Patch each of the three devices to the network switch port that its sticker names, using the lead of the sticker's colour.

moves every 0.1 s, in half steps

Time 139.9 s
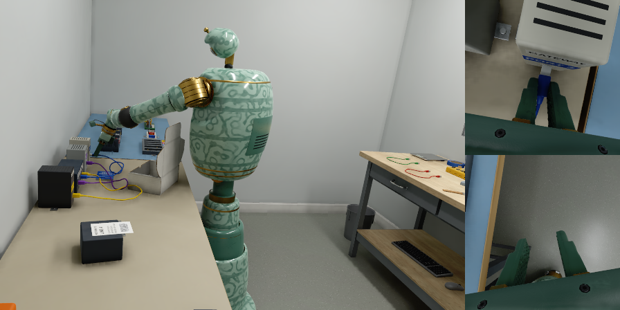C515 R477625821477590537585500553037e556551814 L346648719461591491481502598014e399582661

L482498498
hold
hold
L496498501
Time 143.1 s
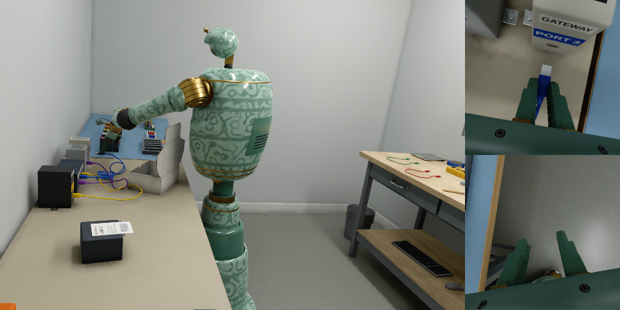C515 R477626821477590537585500553037e556551814 L353646720460591490481502598014e398583658

L467514499
L476506497
L480500496
L483498496
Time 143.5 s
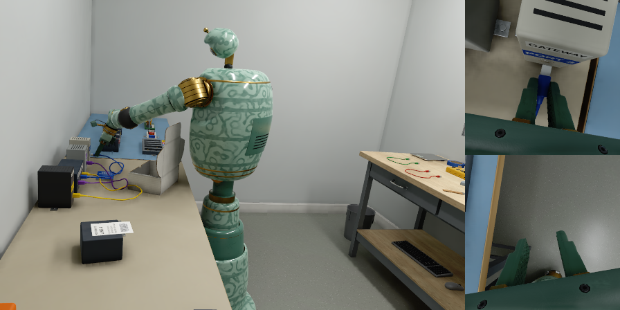C515 R477626821477590537585500553037e556551814 L348648720460591491481502598014e399583660

L483498496
L482498495
hold
hold
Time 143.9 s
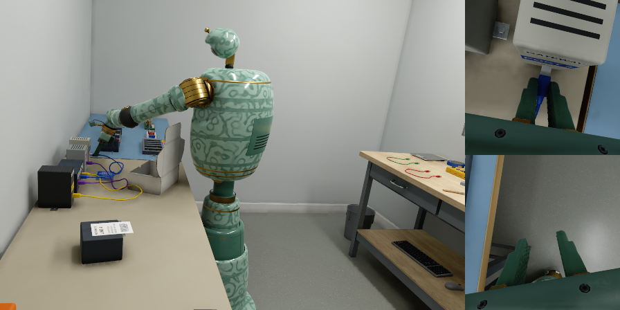C515 R478625821476590537585500553037e557551813 L347648720461592491481502598014e399582661

hold
L495498497
L506498498
hold
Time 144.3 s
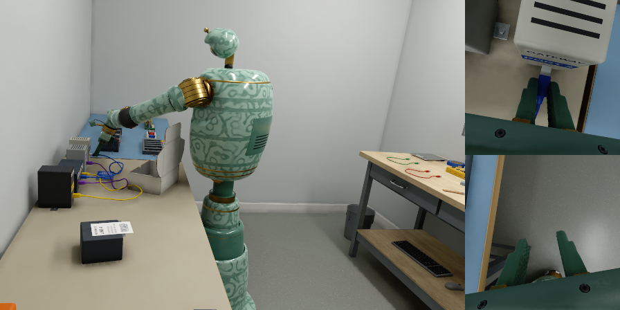C515 R477626821477590537585500553037e556551814 L347648719460591491481501598014e399582660

hold
L497498497
L490500498
L485500498
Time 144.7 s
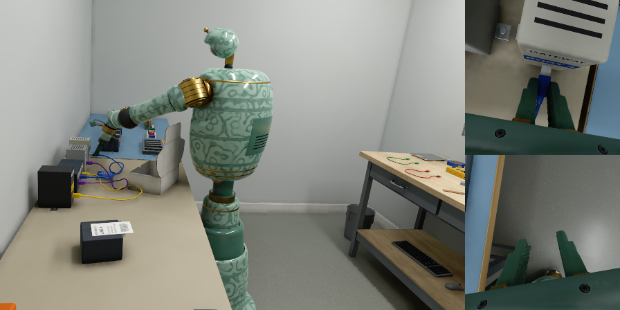C515 R477626821477590537585500553037e556551814 L347648719460591491481502598014e399582660

L482500495
L483498496
L483498496
hold
